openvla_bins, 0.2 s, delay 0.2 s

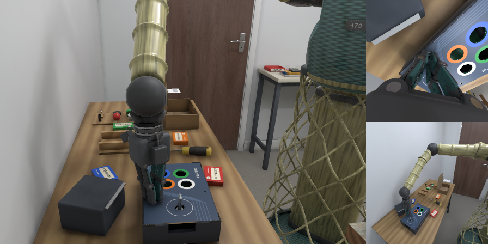R -73 165 682, 1 95 32, 81 -20 55, 8. Base. Camera 495, 3 -92 -38

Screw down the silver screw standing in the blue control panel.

123 128 128 126 200 157 0 128 128 128
